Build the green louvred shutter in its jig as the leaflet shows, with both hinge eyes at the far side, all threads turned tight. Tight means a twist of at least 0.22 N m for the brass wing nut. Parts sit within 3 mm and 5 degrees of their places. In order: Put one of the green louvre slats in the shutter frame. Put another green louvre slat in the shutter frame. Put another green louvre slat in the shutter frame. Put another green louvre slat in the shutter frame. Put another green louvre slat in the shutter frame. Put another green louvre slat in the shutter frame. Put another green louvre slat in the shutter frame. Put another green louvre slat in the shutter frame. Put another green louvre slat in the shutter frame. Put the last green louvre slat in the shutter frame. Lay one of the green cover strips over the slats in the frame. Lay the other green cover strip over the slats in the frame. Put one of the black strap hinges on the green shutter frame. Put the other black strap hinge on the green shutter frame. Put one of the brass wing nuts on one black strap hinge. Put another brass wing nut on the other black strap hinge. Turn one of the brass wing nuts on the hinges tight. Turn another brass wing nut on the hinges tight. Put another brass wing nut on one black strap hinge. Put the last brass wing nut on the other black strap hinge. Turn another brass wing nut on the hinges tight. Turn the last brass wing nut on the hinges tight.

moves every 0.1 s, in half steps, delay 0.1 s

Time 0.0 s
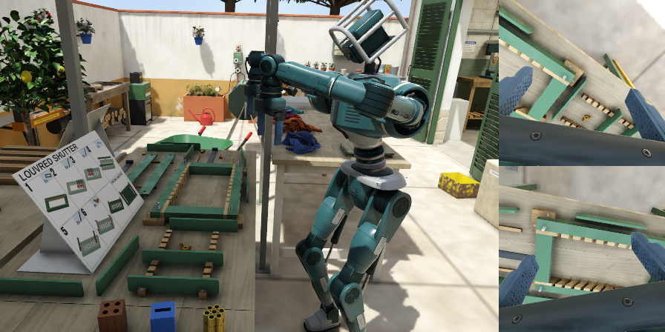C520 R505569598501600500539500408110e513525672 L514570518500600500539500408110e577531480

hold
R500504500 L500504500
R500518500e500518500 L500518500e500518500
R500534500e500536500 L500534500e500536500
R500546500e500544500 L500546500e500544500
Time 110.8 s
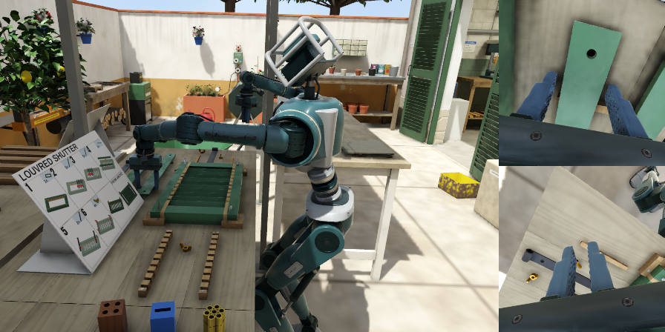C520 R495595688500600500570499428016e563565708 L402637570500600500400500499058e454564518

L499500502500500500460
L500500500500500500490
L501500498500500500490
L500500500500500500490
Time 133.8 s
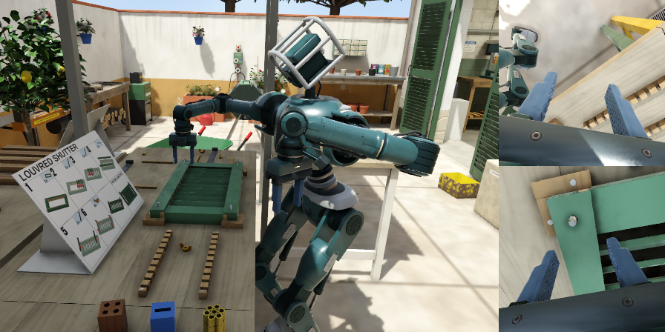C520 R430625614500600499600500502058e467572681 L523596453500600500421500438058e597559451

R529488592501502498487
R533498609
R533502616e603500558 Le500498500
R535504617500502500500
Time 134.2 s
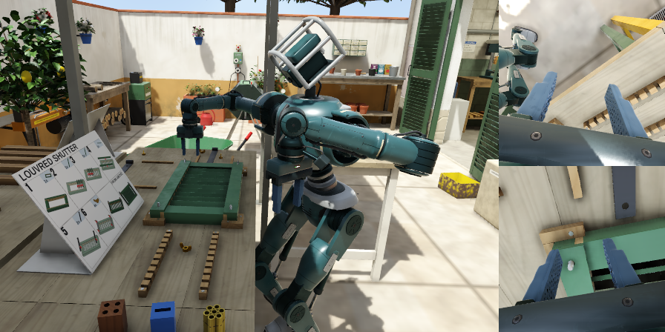C520 R435621631500600500600500501049e482570693 L523596453500600500421500438058e597559451

R534506614
R535506617501502498500
R535508617
R534510614500502500500e589504514
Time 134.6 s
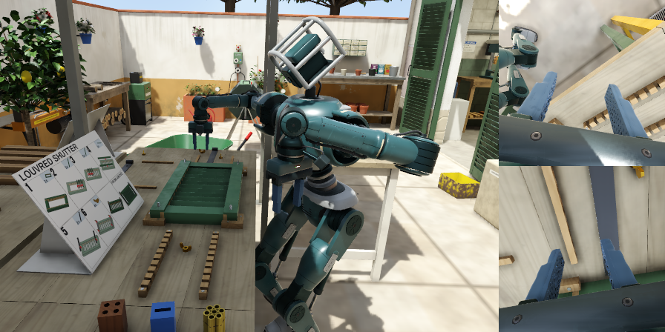C520 R444622660500600499600500500045e506570702 L523596453500600500421500438058e597559451

R533514611e579506505
R530518602e563502502
R524520582503502499500e545500500
R515516555
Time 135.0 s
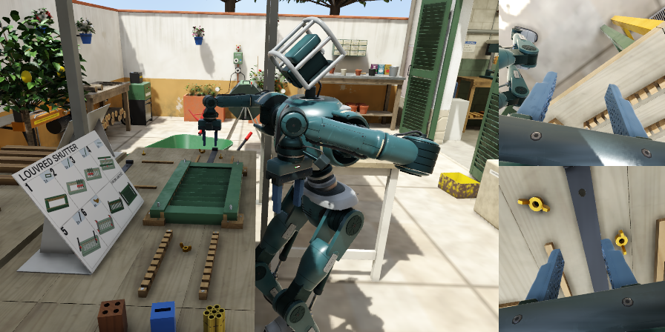C520 R451625684500600498600500499045e524570703 L523596453500600500421500438058e597559451

R508510529
R502504511
R501502503
hold
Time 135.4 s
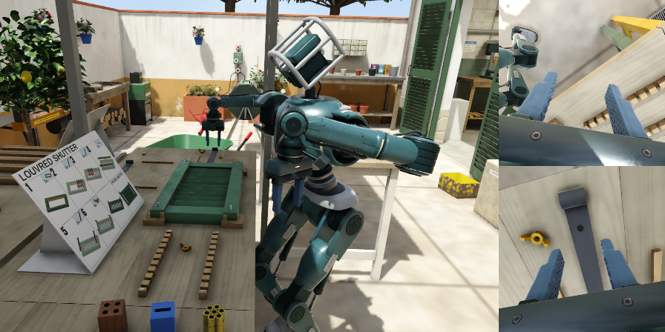C520 R453627692500600499600500498045e528570703 L523596453500600500421500438058e597559451

hold
R500506493
R500516486
R500530478
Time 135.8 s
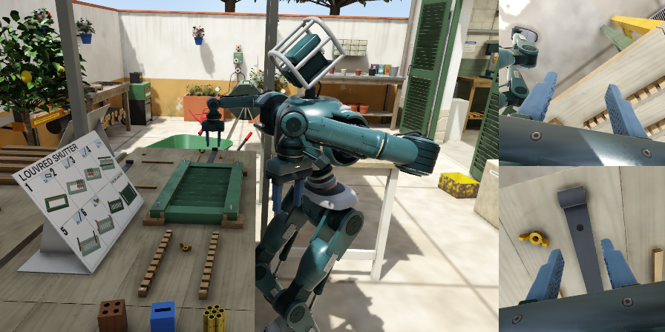C520 R453629691500600499600500498045e527570703 L523596453500600500421500438058e597559451

R501538472
R502540475
R499534483
R499524490
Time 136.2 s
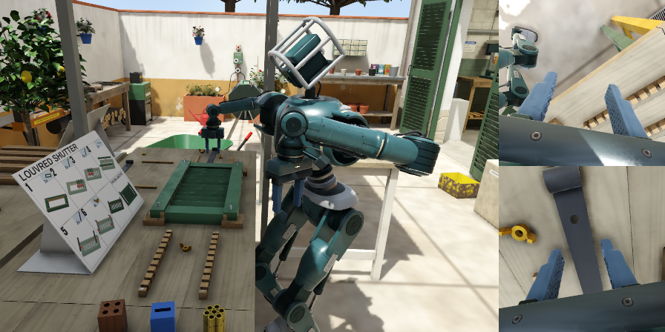C520 R453637686501600499600499498045e526570703 L523596453500600500421500438058e597559451

R501514498
hold
R502504501
R500504500500502500460
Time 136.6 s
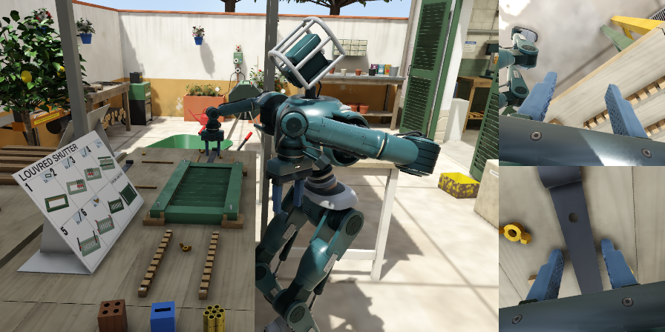C520 R453639685500600500600500498045e525570703 L523596453500600500421500438058e597559451

R500504500500502500460
R502504501500500500460
R502504501500500500467
hold
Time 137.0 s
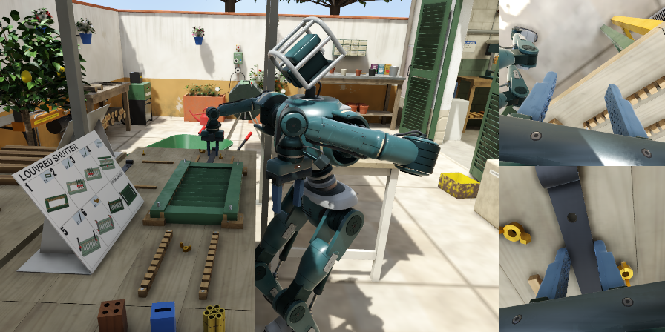C520 R453639685500600500600500497030e525570703 L523596453500600500421500438058e597559451

hold
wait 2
R502496501e501510498
R500484500e504506500
R498458499e504498500
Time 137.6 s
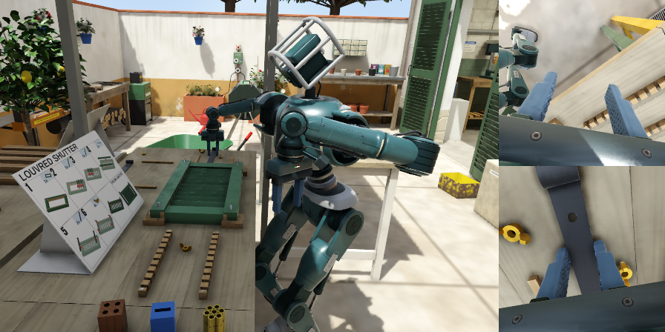C520 R453638685501600500600499497030e525571703 L523596453500600499421500438058e597559451

R499436497498496499500e506496502
R496422483497488501500e497496501
R493420467500478500500e485496502
R488438445500464500500
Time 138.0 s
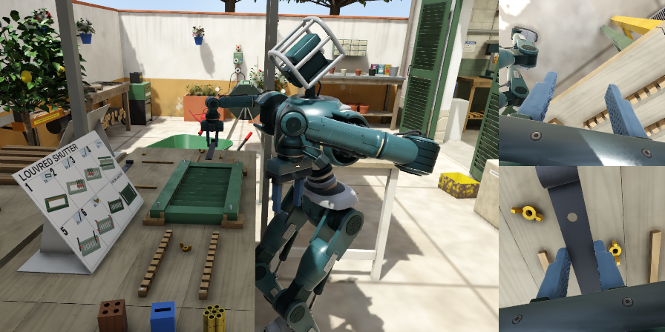C520 R453624683500600500600500504030e526570703 L523595453500600499421499438058e597558451

R483460425498452499500 L500502500501498498500
R483476415498446499500
R481486410498442499500 L500500500500500500500
R481492410498442499500e428504490
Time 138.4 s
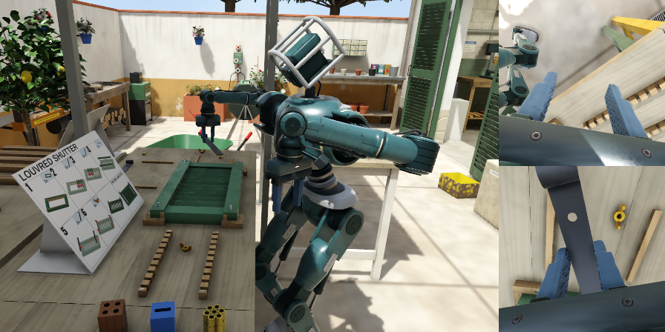C520 R449616666501600500591499541030e516569703 L523596453501600500422500438058e596558451

R481494410498442499500e424506485
R480494412498442499500
R481496410497440498500
R483500411497440498500
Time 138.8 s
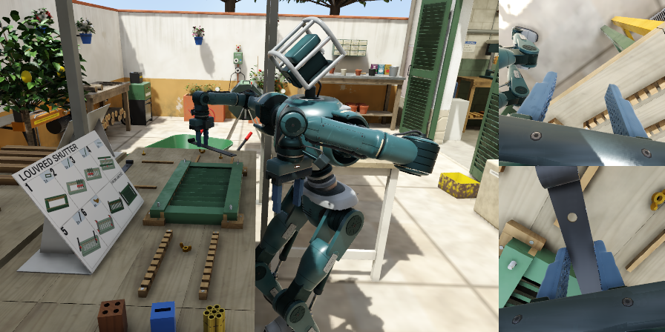C520 R445615649502600501568499573030e498570700 L523596453500600500422500438058e596559451

R481502410498442499500
R482506413498444499500
R483512415497446498500
R486514429497454498500
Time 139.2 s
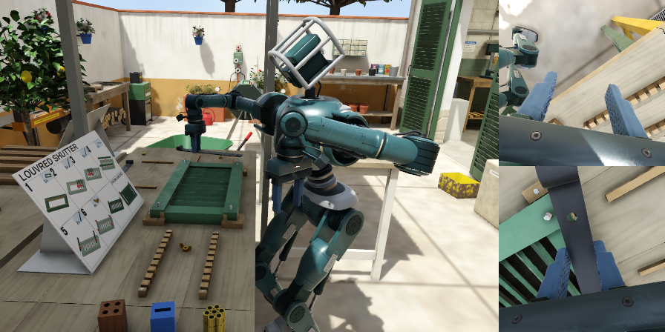C520 R441616629503600500528499596030e480570692 L523596453500600500422500438058e596559451

R490512449498466499500
R495508471500480500500
R499504487500492500500
hold
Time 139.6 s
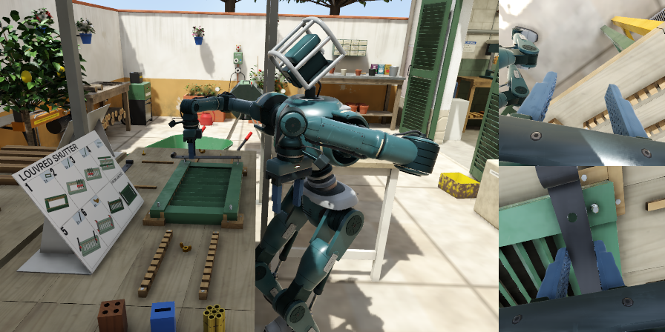C520 R439619617503600500501500600030e470571684 L523596453500600500422500438058e596559451

hold
hold
R500500507499500497500
R502502515
R503508525499498497500
